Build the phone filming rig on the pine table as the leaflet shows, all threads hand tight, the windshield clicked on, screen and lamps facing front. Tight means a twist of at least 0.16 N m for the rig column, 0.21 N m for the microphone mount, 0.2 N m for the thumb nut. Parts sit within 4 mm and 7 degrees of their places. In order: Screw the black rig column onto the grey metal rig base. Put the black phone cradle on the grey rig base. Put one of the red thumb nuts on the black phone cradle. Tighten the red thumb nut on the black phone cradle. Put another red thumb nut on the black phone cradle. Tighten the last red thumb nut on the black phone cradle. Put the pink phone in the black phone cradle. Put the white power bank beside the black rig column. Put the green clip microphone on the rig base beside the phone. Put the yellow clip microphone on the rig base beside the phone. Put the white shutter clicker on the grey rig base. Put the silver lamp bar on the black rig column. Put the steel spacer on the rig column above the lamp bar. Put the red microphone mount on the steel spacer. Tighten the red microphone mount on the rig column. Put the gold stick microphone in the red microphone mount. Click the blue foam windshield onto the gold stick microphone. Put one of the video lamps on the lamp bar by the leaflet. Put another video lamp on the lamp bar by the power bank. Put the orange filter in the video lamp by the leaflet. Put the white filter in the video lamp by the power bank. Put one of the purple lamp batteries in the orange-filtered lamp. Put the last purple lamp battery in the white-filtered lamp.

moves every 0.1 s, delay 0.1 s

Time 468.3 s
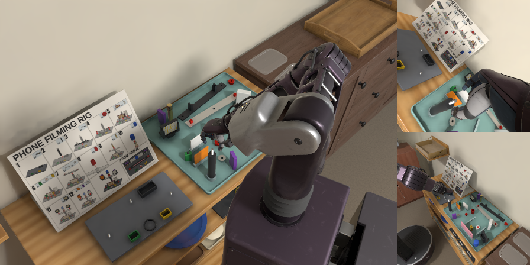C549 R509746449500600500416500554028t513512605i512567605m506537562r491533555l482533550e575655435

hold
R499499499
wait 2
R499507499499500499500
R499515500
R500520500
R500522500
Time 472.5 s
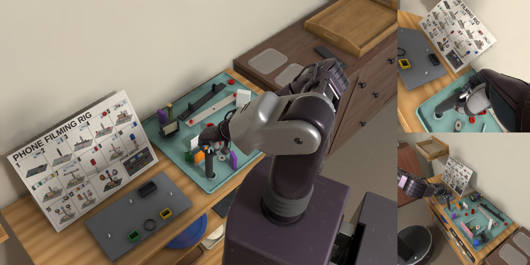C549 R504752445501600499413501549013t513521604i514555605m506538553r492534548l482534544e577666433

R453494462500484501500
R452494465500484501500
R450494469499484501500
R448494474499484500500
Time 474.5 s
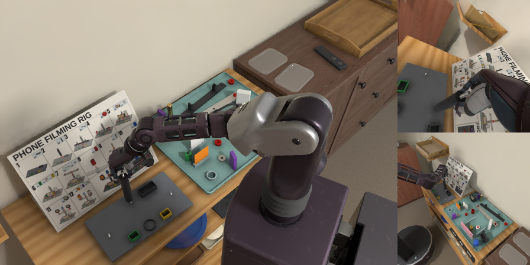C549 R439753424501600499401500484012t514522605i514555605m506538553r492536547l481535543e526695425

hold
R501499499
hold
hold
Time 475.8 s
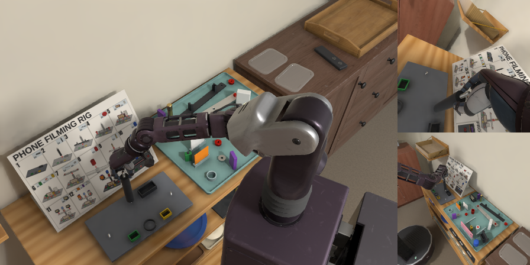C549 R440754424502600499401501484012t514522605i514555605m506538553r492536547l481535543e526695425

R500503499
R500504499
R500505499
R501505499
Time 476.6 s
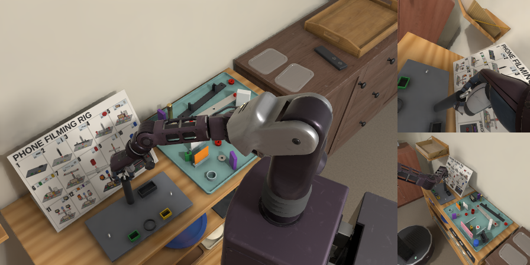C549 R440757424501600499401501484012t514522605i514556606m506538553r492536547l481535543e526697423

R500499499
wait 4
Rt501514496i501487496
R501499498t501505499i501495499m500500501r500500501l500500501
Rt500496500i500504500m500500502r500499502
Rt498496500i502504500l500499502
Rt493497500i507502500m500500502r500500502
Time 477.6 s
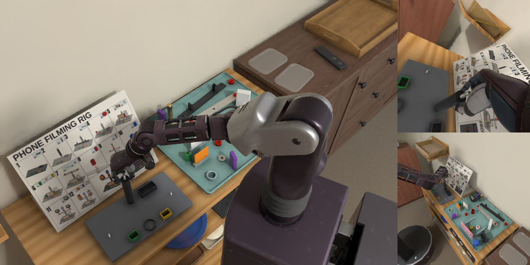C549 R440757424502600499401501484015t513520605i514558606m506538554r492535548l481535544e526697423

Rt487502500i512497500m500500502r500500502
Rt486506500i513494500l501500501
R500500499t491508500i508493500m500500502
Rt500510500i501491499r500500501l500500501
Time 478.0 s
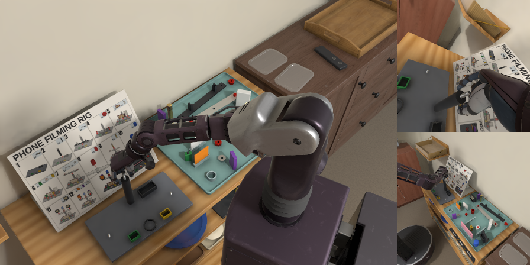C549 R440757424501600499401501484013t499521605i527556606m506538556r492535550l482534545e526697424

Rt508513499i494488497m500500502l500500501
Rt511513498i492486496
Rt511507500i493489497
Rt511507499
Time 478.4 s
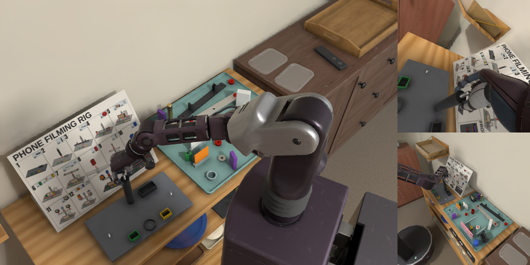C549 R440757424502600499401501484003t501528605i527551606m506538557r492535551l482534546e526697423

Rt512507499i493490496r500500501
Rt512508497i492490495
Rt513509497i492490495l500500501
Ri492489495
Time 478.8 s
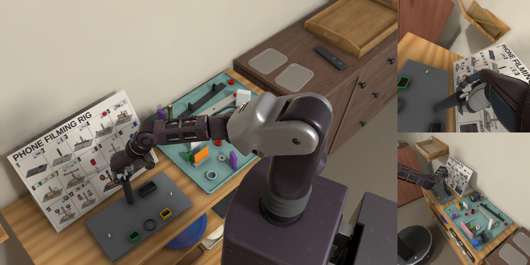C549 R440757424501600499401501484008t505525605i523553606m506538558r492535552l482534546e526697423

Rt512512497m500500501
Rt510514496i495487496
hold
Rt503499499i497501500
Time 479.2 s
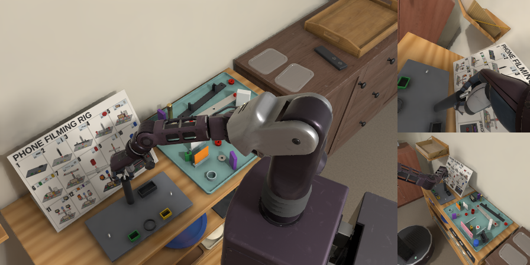C549 R440757424502600499401501484012t513522605i514556606m506538558r492535552l482534547e526697423

Rt502496500i499503500
Rt500495500i500504500
Rt495497500i505502500
Rt488501500i511499500
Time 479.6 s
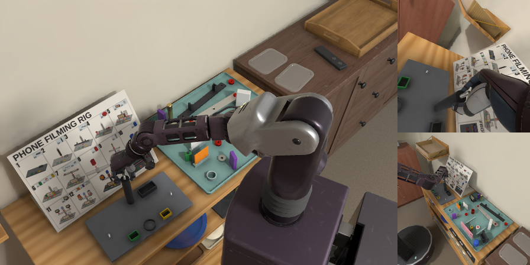C549 R440757424502600499401501484018t515518605i513560606m506538558r492535552l482534547e526697423

Rt485505500i515495500
Rt487507500i512493500
Rt495509499i504492499
Rt505512499i497489498
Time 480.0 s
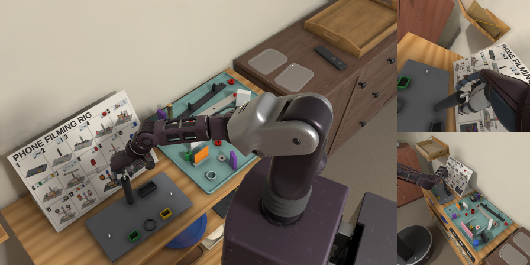C549 R440757424502600499401501484012t498522605i528555606m506538559r492535552l482534547e526697423

Rt510514498i492486496
Rt512508500i493489497
hold
Rt511507499i493490496
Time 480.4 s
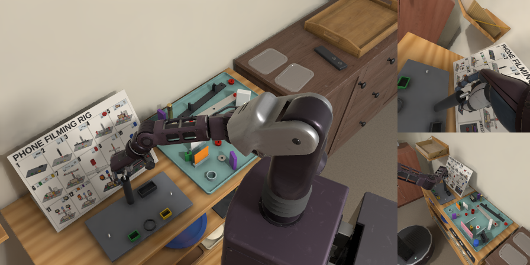C549 R440757424501600499401501484004t501527605i526551606m506538559r492535552l482534547e526697423

Rt511508498i492490496
Rt512509497
Rt512511496i493489495
Rt512512496i494488495
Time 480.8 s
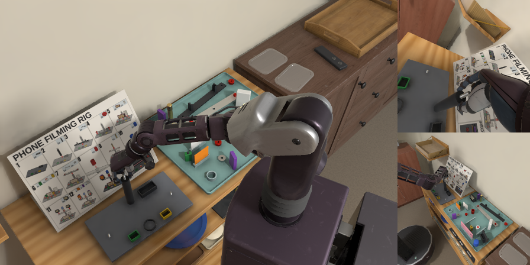C549 R440757424501600499401501484010t505524605i521554606m506538559r492535552l482534547e526697423

Rt511513496i494487495
hold
Rt504500500i497500500
Rt502497500i499503500
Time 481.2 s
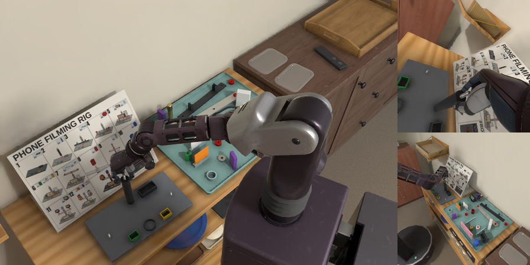C549 R440758424501600499401501484012t514522605i513556605m506538559r492535552l482534547e526697423

Rt501496500i499504500
Rt498497500i503503500
Rt491499500i509500500
Rt486503500i514496500
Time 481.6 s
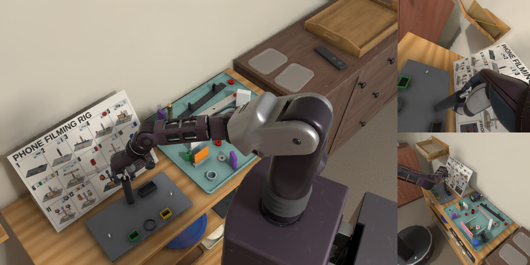C549 R440757424502600499401501484018t514518605i514560606m506538559r492535552l482534547e526697423

Rt485507500i513493500
Rt492508500i507492500
Rt501511500i500490499
Rt509513499i494487497
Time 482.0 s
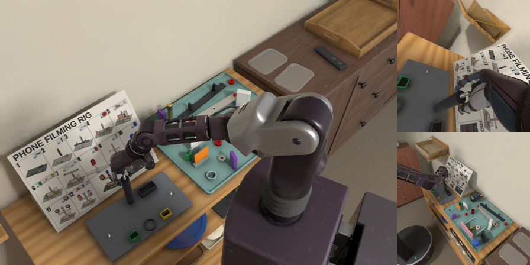C549 R440757424502600499401501484009t498524605i528553606m506538559r492535552l482534547e526697423

Rt510513498i492487496
Rt511508499i493490496
Rt511507499i493490496
Rt512508499i493490496
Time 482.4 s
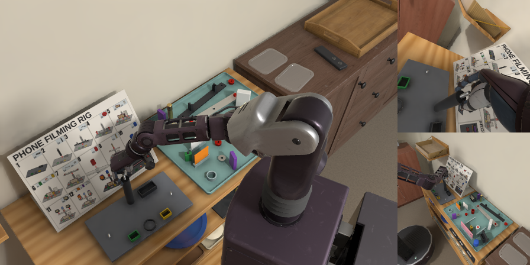C549 R440757424502600499401501484005t501527605i526551606m506538559r492535552l482534547e526697423

Rt512509498i492490496
Rt512510497
Rt512511496i493488495
Ri494487495
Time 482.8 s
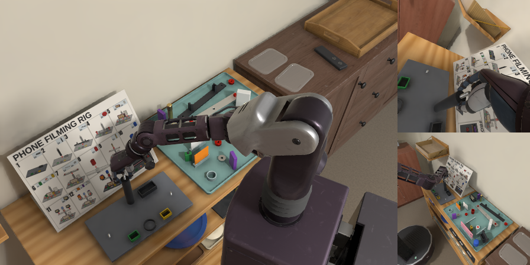C549 R440757424501600499401501484010t507523605i520555606m506538559r492535552l482534547e526697423

Rt510514496
Ri498486496
Rt502499499i498501500
Rt501496499i499504500
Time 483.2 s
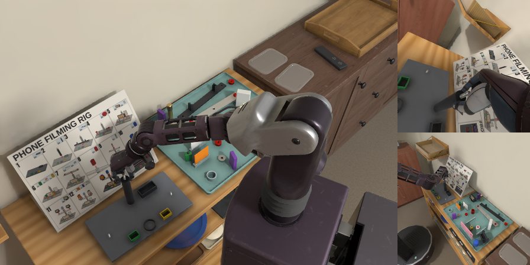C549 R440758424501600499401501484013t515522605i512556606m506538559r492535552l482534547e526697423

Rt499496500i501504500
Rt494498500i507502500
Rt487501500i512498500
Rt484506500i514494500
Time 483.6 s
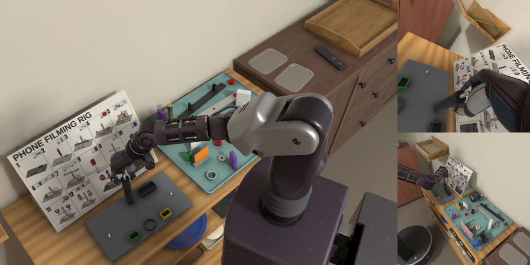C549 R440757424502600499401501484018t511518605i516560606m506538559r492535552l482534547e526697423

Rt489508500i510493500
Rt498510500i503491499
Rt507512499i496488497
Rt510513498i492487496
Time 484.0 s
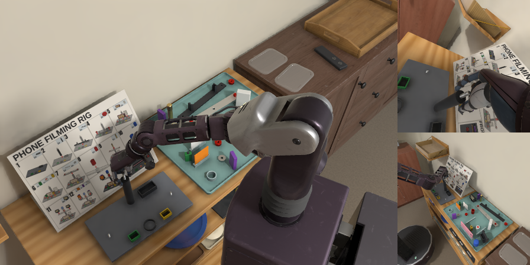C549 R440757424502600499401501484006t499527605i528551606m506538559r492535552l482534547e526697423

Rt511508499
Rt511507499i493490497
hold
Rt512509498i493490496
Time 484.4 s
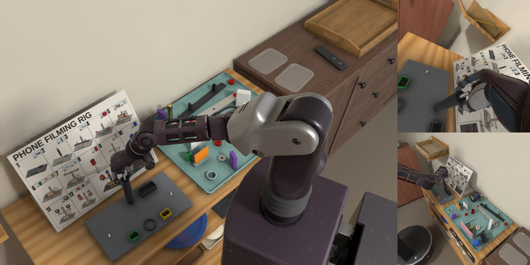C549 R440757424501600499401501484006t503526605i526552606m506538559r492535552l482534547e526697423

Rt512510497i492489495
Rt512511496i492489495
Rt512512496i494488495
Ri495487496
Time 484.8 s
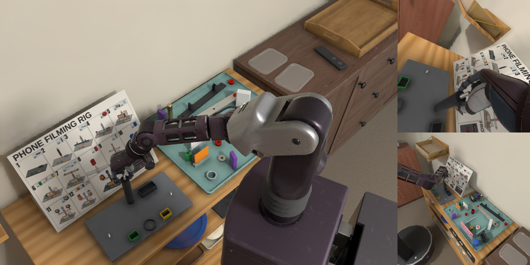C549 R440757424501600499401501484011t508523605i518555606m506538559r492535552l482534547e526697423

Rt509514496
Rt504500500i497500500
Rt502496500i499503500
Rt500496500i499504500
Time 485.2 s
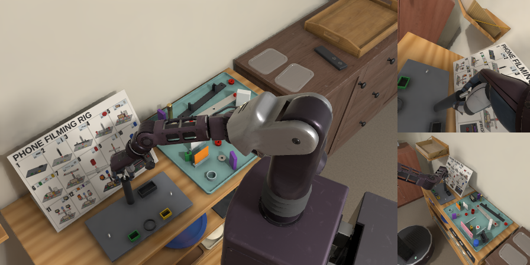C549 R440757424501600499401501484014t515521605i513557606m506538559r492535552l482534547e526697423

Rt496497500i503502500
Rt490500500i510500500
Rt485504500i514495500
Rt486507500i513493500
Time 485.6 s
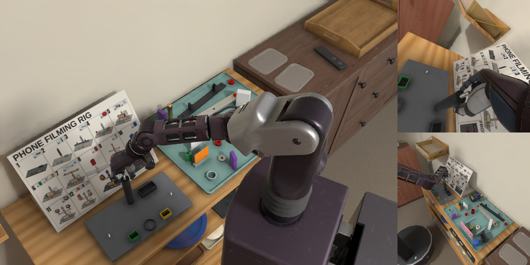C549 R440757424502600499401501484018t508518605i519559606m506538559r492535552l482534547e526697423

Rt494509499i506492499
Rt503512499i498490498
Rt510514499i493487497
Rt512508500i493489497
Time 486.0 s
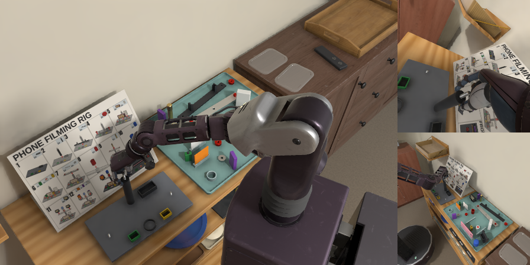C549 R440757424502600499401501484005t500527605i528551605m506538559r492535552l482534547e526697423

hold
Rt511508499i493490496
Rt511508498i492490496
Rt512509497
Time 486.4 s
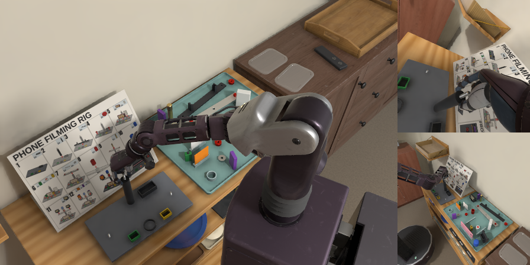C549 R440757424501600499401501484006t503526605i525552606m506538559r492535552l482534547e526697423

Rt512510496i493489495
Rt512512496i494488495
Rt511513496i494487495
Rt510514496i496486496
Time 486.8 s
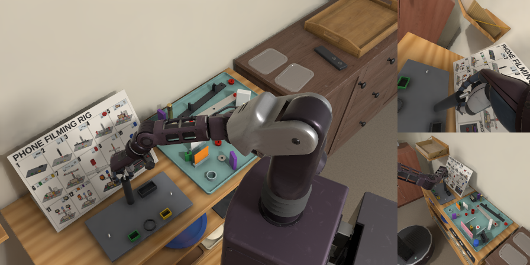C549 R440758424501600499401501484012t509522605i517556606m506538559r492535552l482534547e526697423

Rt504500500i496500500
Rt502498500i498502500
Rt501495500i499504500
Rt499496500i502503500
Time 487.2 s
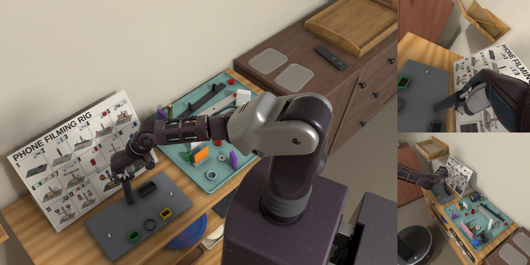C549 R440757424501600499401501484015t514520605i512558606m506538559r492535552l482534547e526697423

Rt493498500i508501500
Rt486503500i513497500
Rt484507500i514493500
Rt490509499i509492499
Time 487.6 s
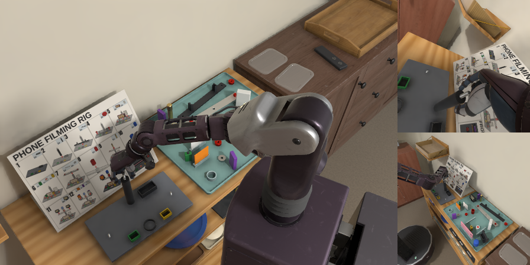C549 R440757424502600499401501484017t505519606i522559606m506538559r492535552l482534547e526697423

Rt499510500i501491499
Rt508512499i495488497
Rt511513498i492487496
Rt511508499i493490497
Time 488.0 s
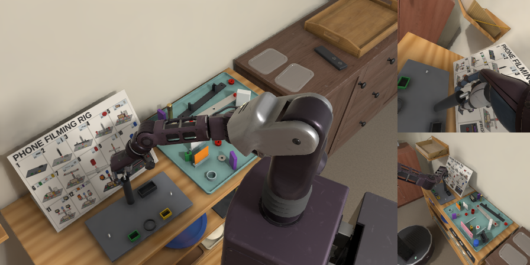C549 R440757424502600499401501484004t500528605i527550605m506538559r492535552l482534547e526697423

Rt511507499
Rt512507499i493490496
Rt512509498i493489496
Rt512510497i492489495
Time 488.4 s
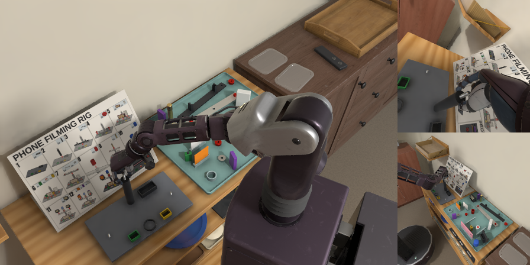C549 R440757424501600499401501484007t504525605i524552606m506538559r492535552l482534547e526697423

Rt512511496
Rt512512496i494488495
Rt510514496i496487496
Ri497486496
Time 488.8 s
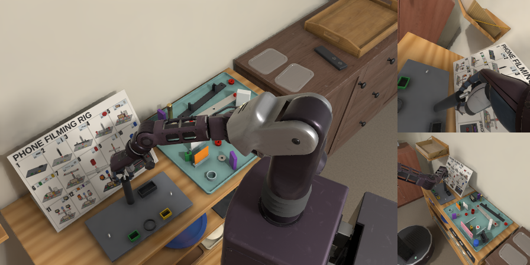C549 R440758424501600499401501484012t511522605i517556606m506538559r492535552l482534547e526697423

Rt503499500i497501500
Rt502496500i498504500
Rt501496500
Rt495497500i504502500
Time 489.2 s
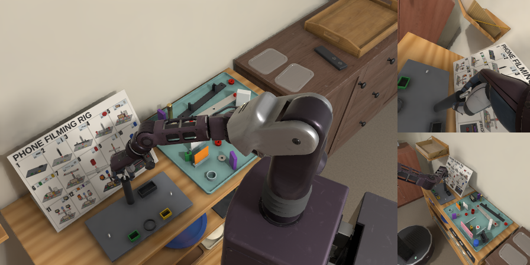C549 R440757424501600499401501484016t515520605i512559606m506538559r492535552l482534547e526697423

R500500499t488501500i511499500
Rt484505500i515495500
Rt487507499i512494500
Rt496509499i504492499
